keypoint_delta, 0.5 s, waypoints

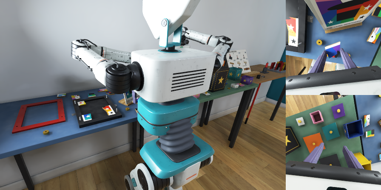R 288 294 1201, 0 100 0, -100 0 -5, 74. L -17 434 875, 1 100 1, 67 -1 74, 52. Base. Camera 1323, 1 42 91, 100 -3 0

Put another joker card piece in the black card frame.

R500500500500499500500500500 L322500451457502510537500486 B500500500
